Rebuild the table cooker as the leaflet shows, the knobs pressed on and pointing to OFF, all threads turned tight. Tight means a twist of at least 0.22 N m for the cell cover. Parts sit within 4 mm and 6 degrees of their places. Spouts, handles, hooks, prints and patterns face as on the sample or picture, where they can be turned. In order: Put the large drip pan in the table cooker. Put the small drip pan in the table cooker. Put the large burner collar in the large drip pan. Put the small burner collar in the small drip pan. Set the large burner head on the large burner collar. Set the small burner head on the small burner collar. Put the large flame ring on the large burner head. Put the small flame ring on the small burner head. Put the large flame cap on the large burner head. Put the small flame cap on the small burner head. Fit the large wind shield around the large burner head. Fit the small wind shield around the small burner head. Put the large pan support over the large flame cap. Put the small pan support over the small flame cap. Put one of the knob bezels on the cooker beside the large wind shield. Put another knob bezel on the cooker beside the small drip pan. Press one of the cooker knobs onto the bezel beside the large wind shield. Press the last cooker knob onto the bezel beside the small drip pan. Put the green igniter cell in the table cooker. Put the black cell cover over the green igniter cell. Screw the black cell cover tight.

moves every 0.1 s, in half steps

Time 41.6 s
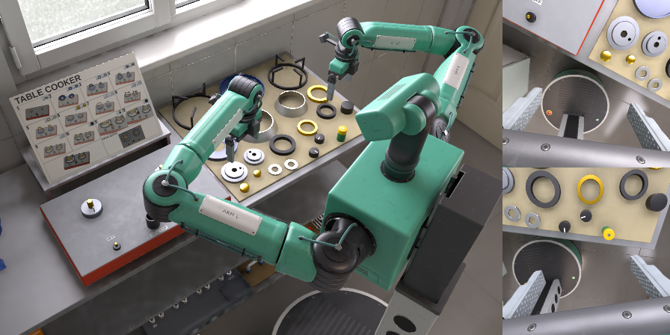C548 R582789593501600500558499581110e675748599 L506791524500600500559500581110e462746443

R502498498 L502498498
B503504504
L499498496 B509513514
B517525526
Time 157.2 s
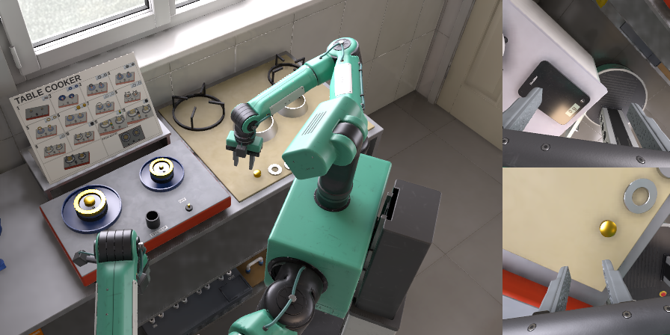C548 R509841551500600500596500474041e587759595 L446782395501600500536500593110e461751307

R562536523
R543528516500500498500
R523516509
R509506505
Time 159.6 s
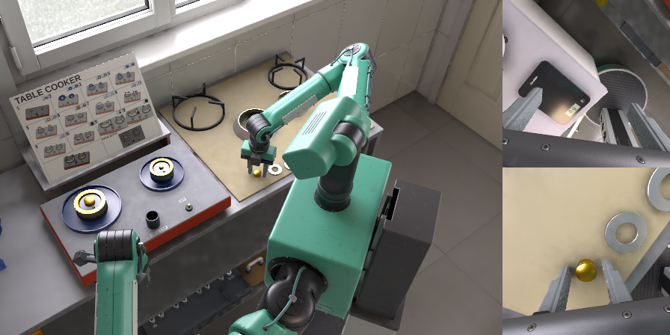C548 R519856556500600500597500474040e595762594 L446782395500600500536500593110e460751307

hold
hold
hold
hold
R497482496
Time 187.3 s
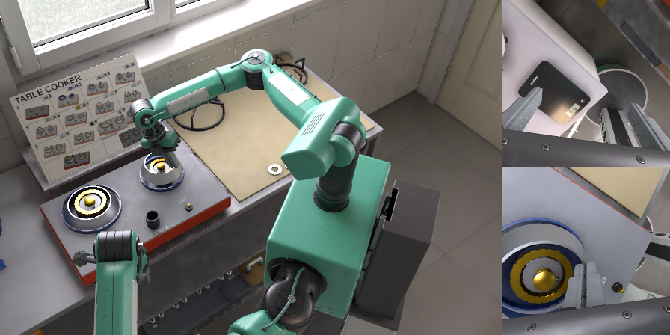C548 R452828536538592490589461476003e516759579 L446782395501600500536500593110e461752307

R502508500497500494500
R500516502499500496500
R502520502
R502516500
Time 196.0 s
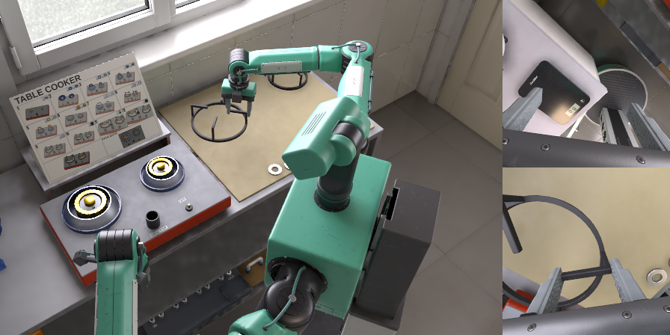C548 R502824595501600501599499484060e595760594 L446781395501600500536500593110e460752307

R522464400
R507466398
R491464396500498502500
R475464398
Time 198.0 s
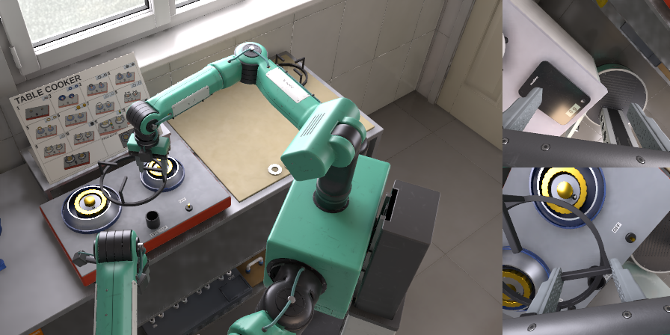C548 R437808511502600500599498486060e508749572 L445782395500600500536500593110e460752307

R407494457
R405496461
R408500465
R423512473
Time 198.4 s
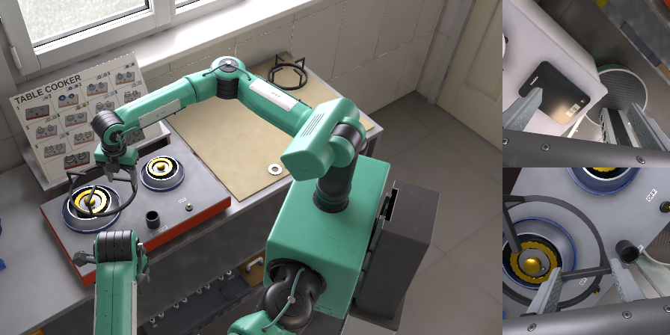C548 R416809501502600500599498486060e493751555 L445782395501600500536500593110e461752307

R445528484499500506500
R469546494
R486556500
R497546505
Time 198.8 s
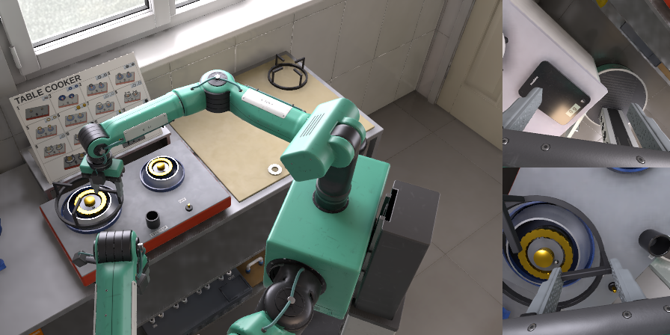C548 R407819498501600499599499486060e488756548 L445782395501600500536500593110e460752307

R501526504
R502508502
hold
hold
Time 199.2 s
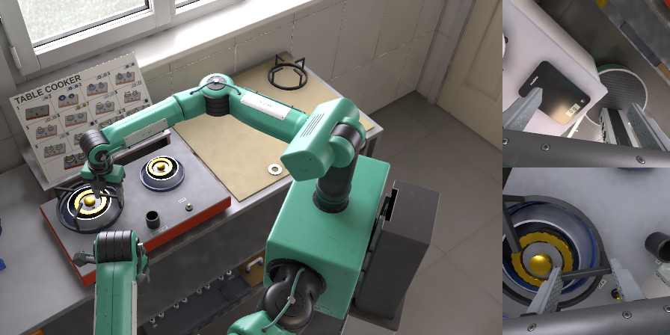C548 R407823498501600499599499486060e487759547 L445782395501600500536500593110e461752307

hold
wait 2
R505494505501500504500
hold
hold
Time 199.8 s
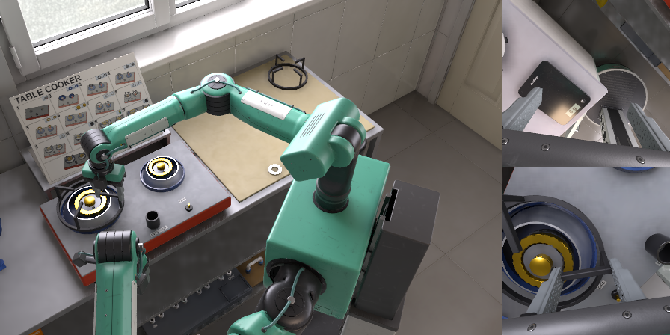C548 R407823499500600499599500486060e488758548 L445782395501600500536500593110e460752307

R502496502
hold
hold
R502500502
R502508502
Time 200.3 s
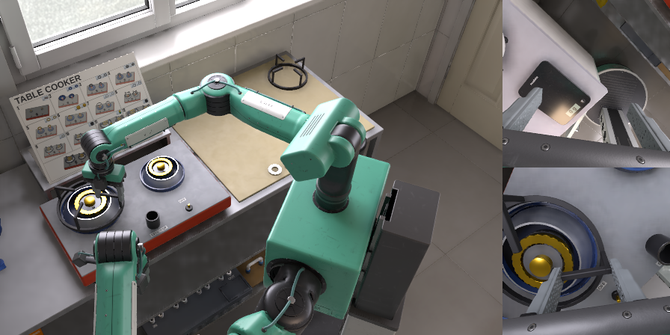C548 R407824499500600499599500486060e488759548 L445782395501600500536500593110e460752307

R500516502
R500522500
R502522502
R504518501500500502510
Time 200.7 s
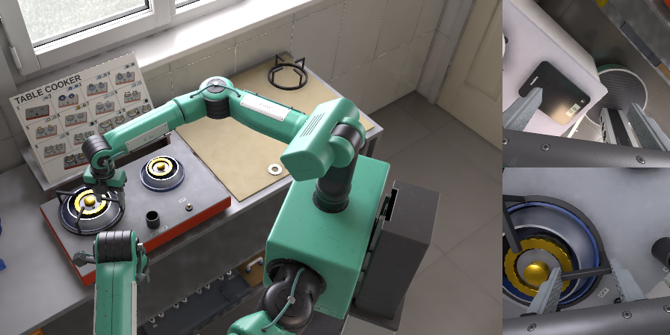C548 R407830499500600499599500486060e488762548 L445782395501600500536500593110e461752307

R502508502500500502507
hold
hold
hold
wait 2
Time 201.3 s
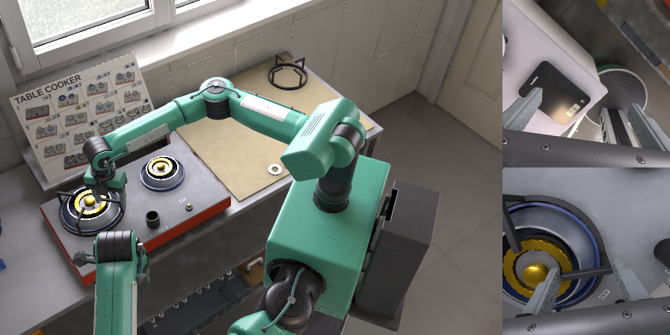C548 R407830499499600499599501486067e488762548 L445782395501600500536500593110e460752307

R504478501
R509458507
R517448518500502500500e510470517
R531452530500502498497e520470529
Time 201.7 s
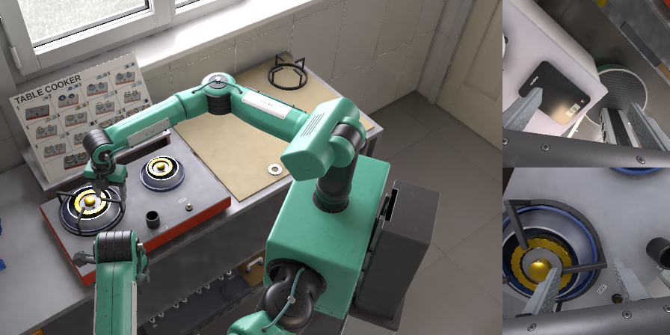C548 R409823501499600500599501486067e489758550 L445782395501600500536500593110e461751307

R548466552500504500500
R563484572500506500500
R571492583500508500500
R575498584500510498500
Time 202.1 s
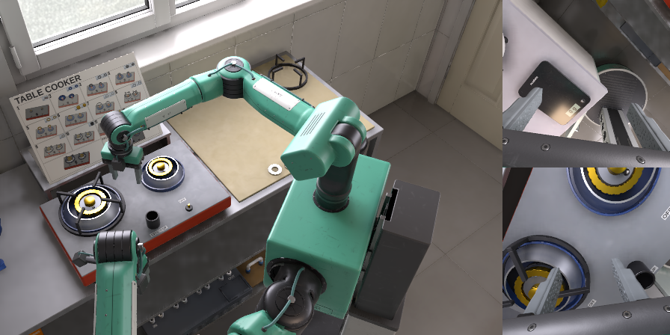C548 R418819512499600500598501482064e501755565 L445782395501600500536500593110e461751307

R575502584500510498500
R573504582500510498500
R573506582500510500500
R575506584500512500500
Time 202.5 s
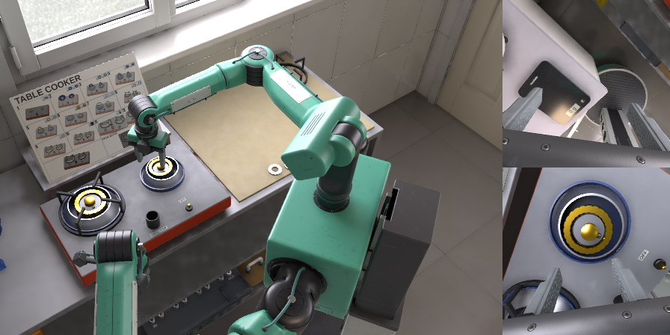C548 R436820533499600500597501474064e518755580 L445782395501600500536500593110e461751307

R575506584500512498500e582502547
R575506584500510498500e585498542
R572504580500510500500
R573504582500512500500
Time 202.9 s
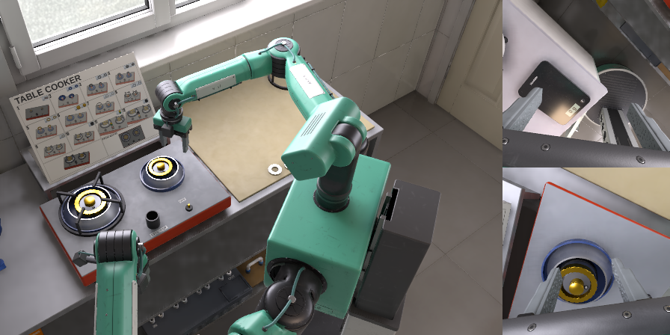C548 R452821552499600500594501466064e539756590 L446782395501600500536500593110e461752307

R573506582500512498500
R573506582500510498500
R572506580500510500500
R570506581500512500500e583504512
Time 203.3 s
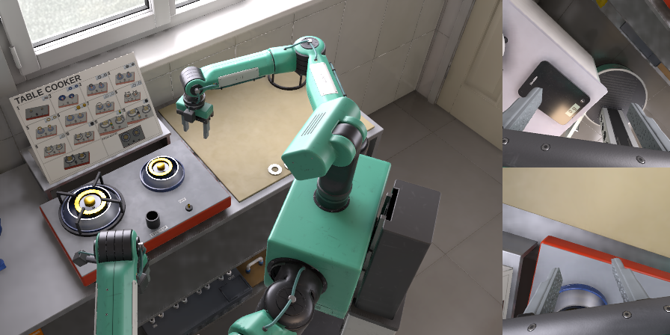C548 R468823571500600500591500458064e559758595 L446782395501600500536500593110e461752307

R572506580502510498500e576498507
R572504580502510498500
R573506582500512500500
R573506582500512500500
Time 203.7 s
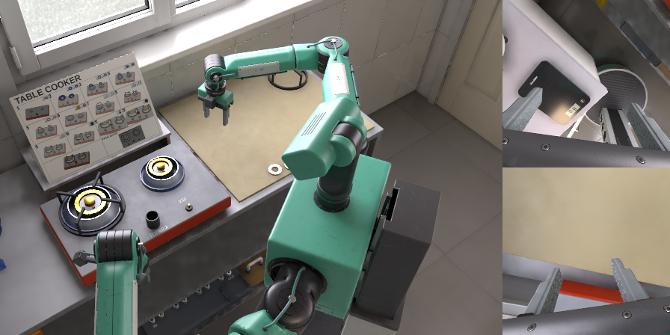C548 R484824589500600500587500450064e577758596 L446782395501600500536500593110e460752307

R572504580500510500500
R573504582500510500500
R570506581502512500500
R570506581502512500500
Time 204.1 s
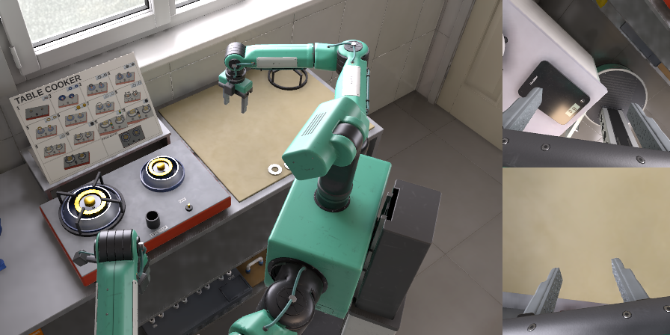C548 R499826608500600500582500443064e592760595 L446781395500600500536500593110e460752307

R573504582500510500500
R572504580500510500500
R572506580500512500500
R570506581502512500500
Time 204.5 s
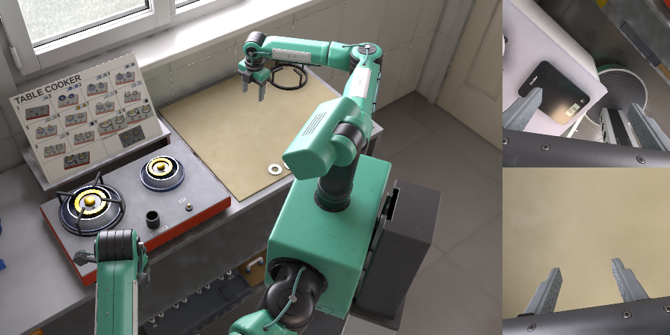C548 R515827627500600500577499436064e602761592 L446781395500600500536500593110e460752307

R570504581502510500500
R570504581502510500500
R573504582500512500500
R570504581500512500500
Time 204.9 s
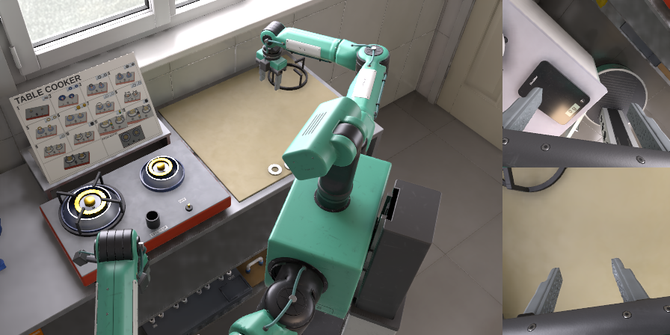C548 R531829646501600500571499430064e606761591 L446781395500600500536500593110e460752307

R570504579502510500500
R570504579502510500500
R572504580502512500500
R570504581502510500500
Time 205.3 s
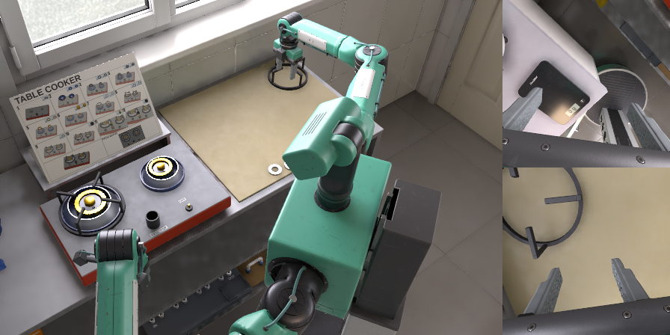C548 R546830664501600500565500424064e604761591 L446781395500600500536500593110e460752307

R563504572502508500500
R551502561502508500500
R534498542502506500500e463498509 Le500500502
R520498523502504500500
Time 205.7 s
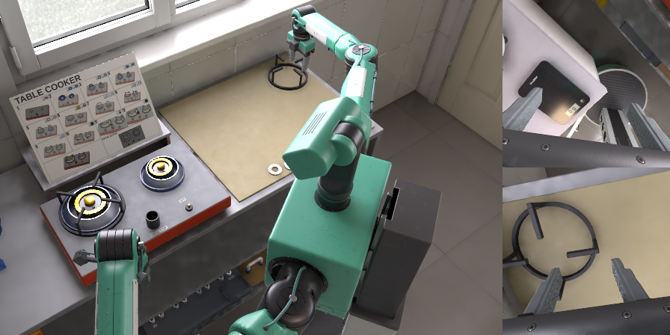C548 R558831678501600500561499421064e597761594 L446781395500600500536500593110e460752307

R509496509
hold
hold
R500496498
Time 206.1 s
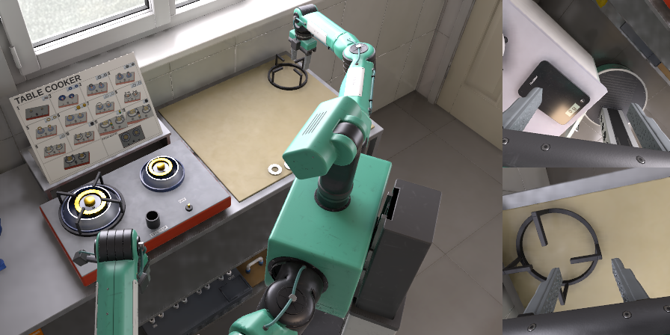C548 R559831679501600501560500420064e596761594 L446781395500600500536500593110e460752307

R500500498
R500512498
R499524496
R497528496500500498500
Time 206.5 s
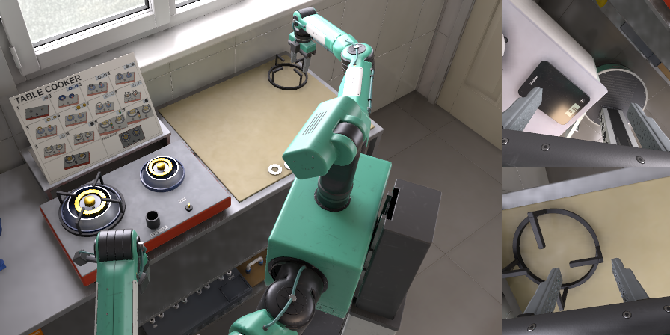C548 R559835679501600501560500420064e595762594 L446781395500600500536500593110e460752307

R497528496
R497528496500502500500
R502526498
R502520498
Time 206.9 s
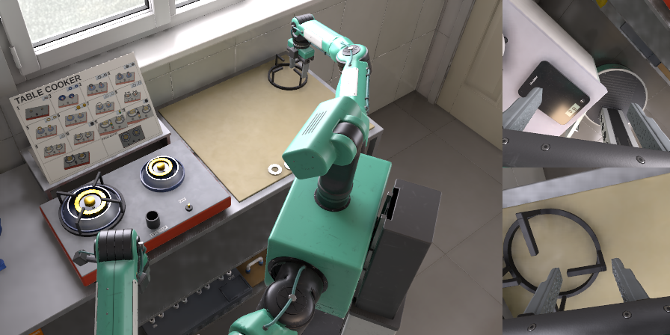C548 R559842679502600500559499420064e592763595 L446781395500600500536500593110e460752307

R502514498
hold
hold
R500496498500500500460
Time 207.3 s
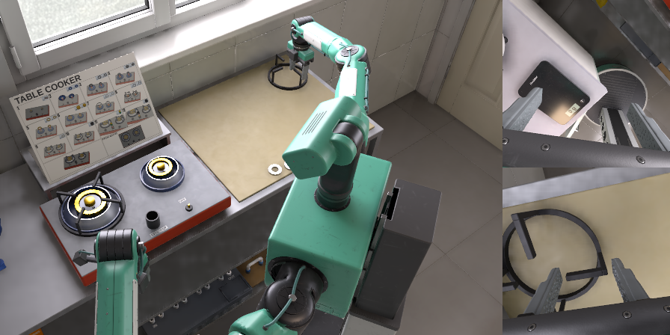C548 R559844679502600500559499420064e592764595 L446781395500600500536500593110e460752307

R500498498500500500460
R502498498500500500460
R502496498502500500490
R502496498502500500490
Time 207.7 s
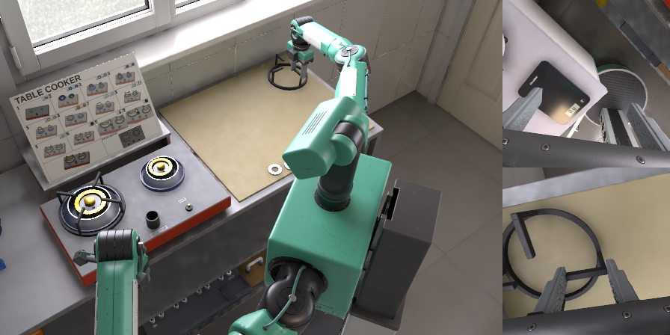C548 R559844679502600500560499420050e592764595 L446781395500600500536500593110e460752307

R502498498500500500490
hold
hold
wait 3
R499480492
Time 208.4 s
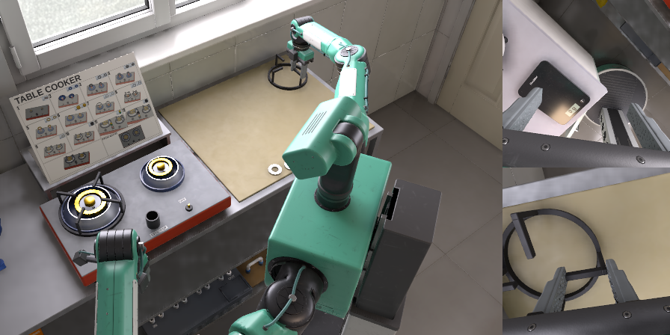C548 R559844679502600500560499420050e591764595 L446781395500600500536500593110e460752307

R494462485
R481452466500498502500
R468452448
R456460432500496502500
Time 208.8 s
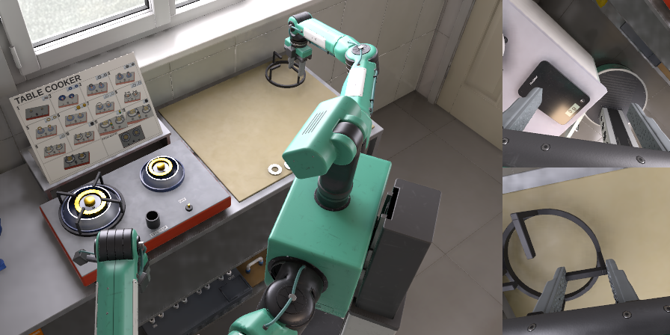C548 R554836672502600500560499420050e600761593 L446781395500600500536500593110e460752307

R446470419500492502500
R443478415500490502500
R445478415500490500500
R447478415500488500500e519504493
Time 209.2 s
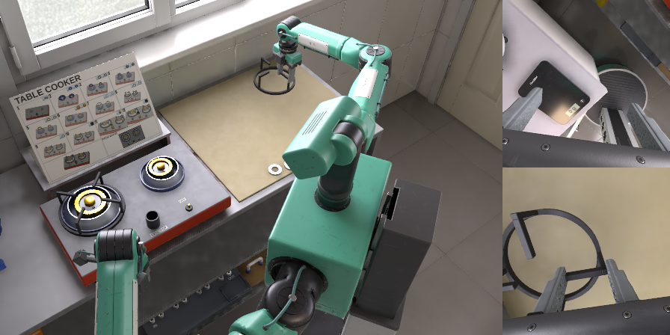C548 R543831655502600500565499424050e608760590 L446781395501600500536500593110e460752307

R445478413500486502500e513504494
R447478413498488502500e508502497
R447476415498488502500e500500500
R449478412500488500500e496500503
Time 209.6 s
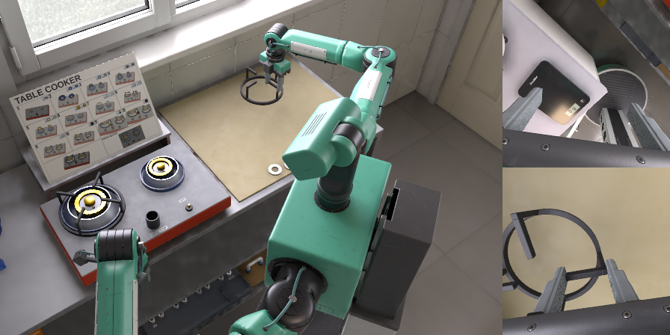C548 R531827636502600500572499431050e611761589 L446781395500600500536500593110e460752307

R449478414500488500500e490500503
R449478414500488502500
R451478412500488502500
R453478412500488500500
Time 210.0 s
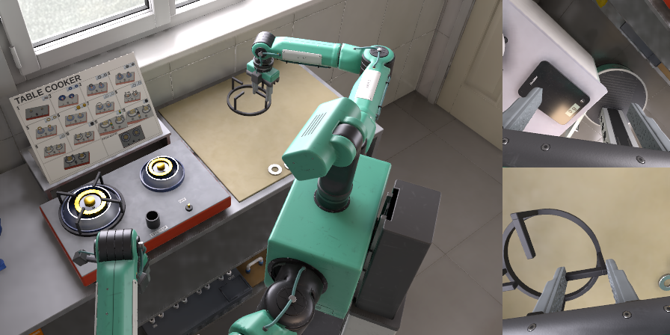C548 R519823617502600501578499438050e609761590 L446781395500600500536500593110e460752307

R453478412498488500500
R455478412498488502500
R455478412500488502500e465496511
R457478409500486500500e457492512
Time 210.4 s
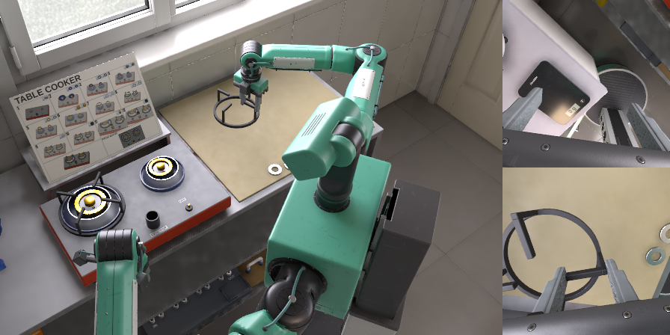C548 R509819598502600500584499445050e602760592 L446781395500600500536500593110e460752307

R457478409500486500500e453490513 Le502496500
R457478411500488502500e449492509
R459476411500488502500e445494510
R459478409500488502500e437490509
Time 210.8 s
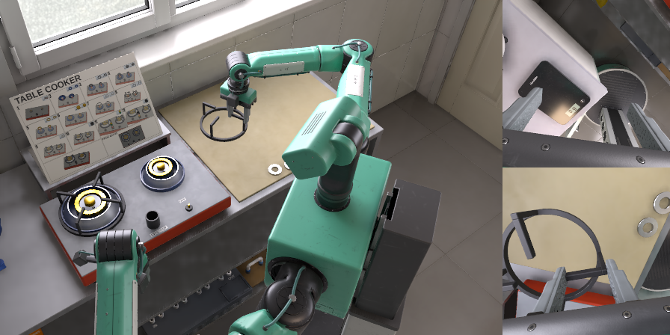C548 R499814578502600500589499454050e591758595 L446782395501600500536500593110e460751307

R457480413500488502500e430486508
R453478414500488500500
R448478419500488500500
R437478424500488502500
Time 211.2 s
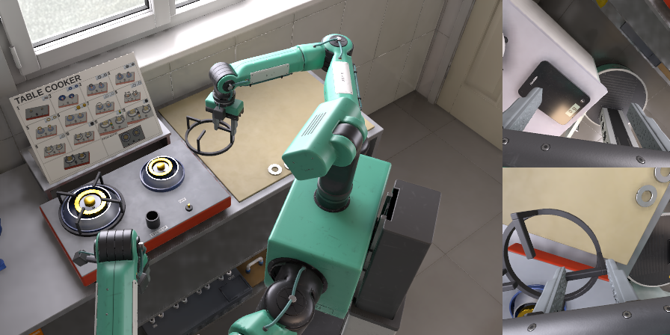C548 R489810559502600500593498462050e574756596 L446781395500600500536500593110e460752307

R427480432500488502500
R422486438500488502500
R419490443500488502500
R416494450500488502500e397488474
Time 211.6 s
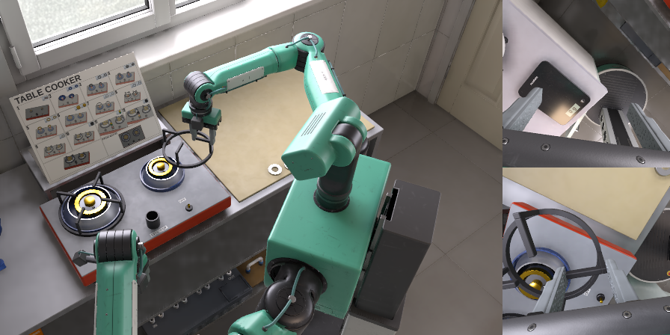C548 R472808545502600500596498471050e551753594 L445782395500600500536500593110e460752307

R417498455500488502500e405490471
R431514468500488502500e426502474
R449530481500488502500e449512481
R471548494501490504500e472520490
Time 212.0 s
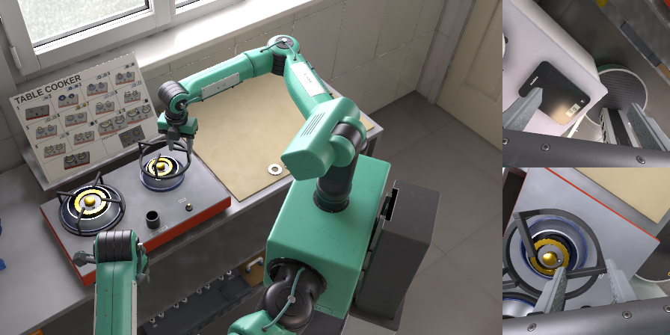C548 R456812537502600500598498480050e534753588 L445782395501600500536500593110e460752307

R488558502501490504500e487524496
R498546502498492502500
R502528502
R502512502500498502500
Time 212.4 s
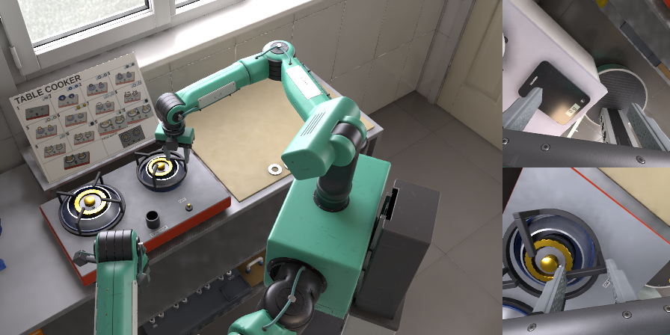C548 R454822537501600499599499485050e533757588 L446782395500600500536500593110e461752307

hold
hold
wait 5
R502498500
R500502500503500504500
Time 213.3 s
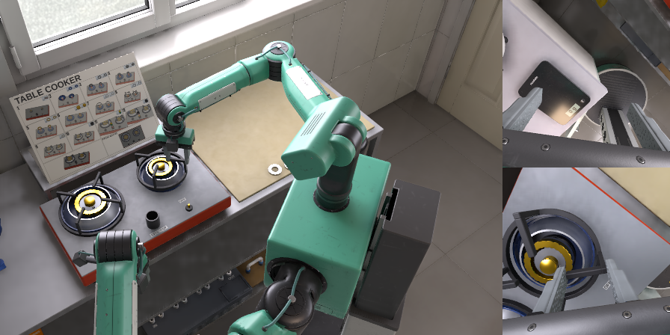C548 R454823537501600500599499486050e533758588 L446782395501600500536500593110e461752307

R500504500
R502506500
R502508500
R502508500500500502500
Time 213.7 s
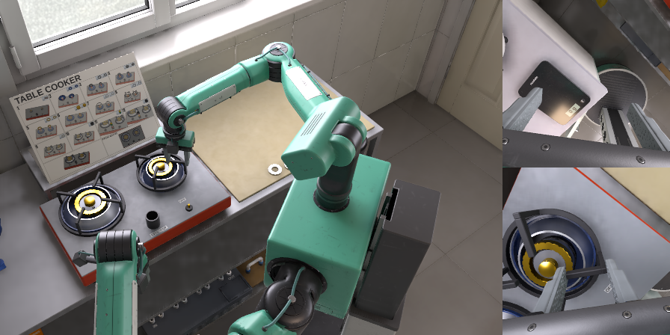C548 R454825537500600501599500486050e533759588 L446782395501600500536500593110e461752307

R502508500
R502508500
R502506500
R502506500
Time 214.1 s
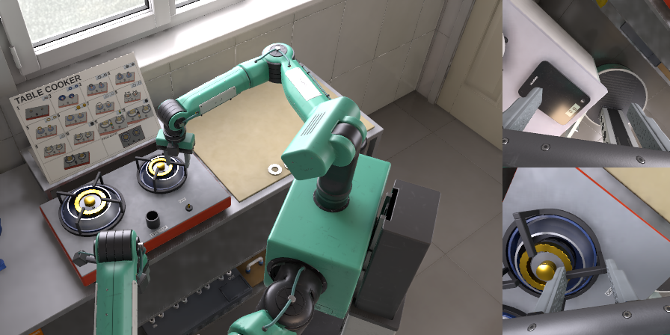C548 R454828537500600501599501486050e532760588 L446782395501600500536500593110e461752307

R502508500500500500510
R502506500500500500508
hold
hold
hold
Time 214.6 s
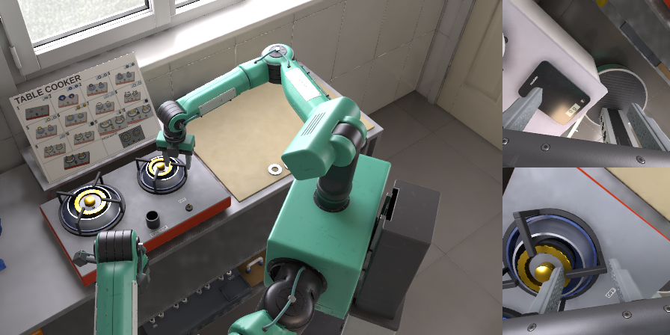C548 R454829537500600501599500486058e532760588 L446782395500600500536500593110e461752307

hold
R506478501
R512460502
R527452506500502500500
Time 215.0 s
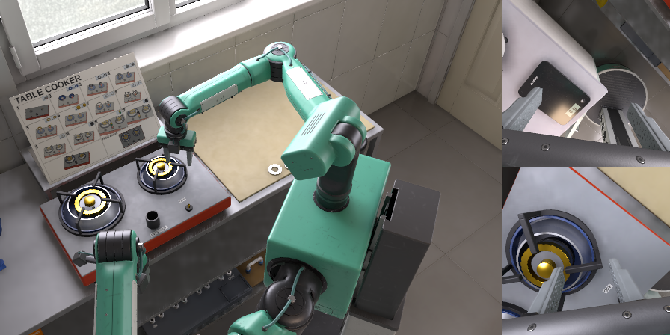C548 R455824538500600501599500486058e534759588 L445782395501600500536500593110e461752307

R546456514500504500506
R574472522500506500500
R597492526500508500500
R605510529498510500500e598504524
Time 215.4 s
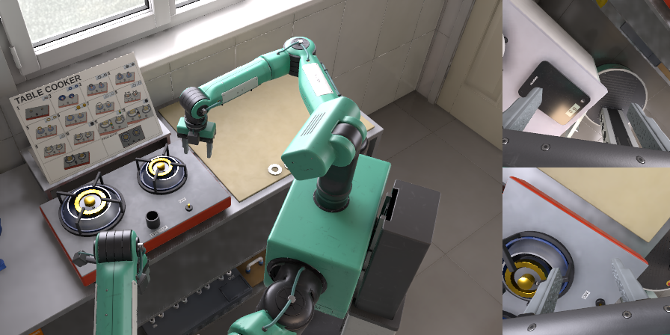C548 R472819543499600501598501481064e548757593 L446782395501600500536500593110e461752307

R603526530498510500500e600506518
R601538528500510498500
R599544526500510498500
R597546526500510500500
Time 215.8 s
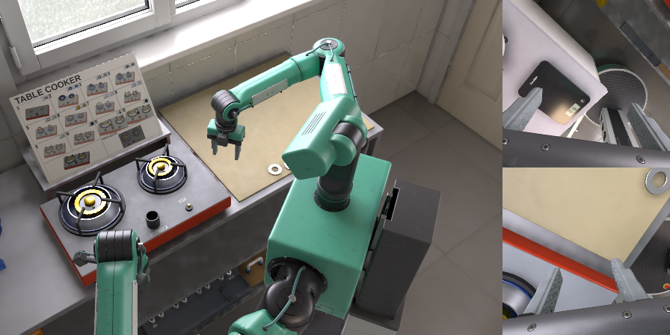C548 R494828549499600500596501473064e572760596 L446782395501600500536500593110e461751307

R595546527500510500500
R595546527500510498500
R595546527500510498500
R597548526500510500500
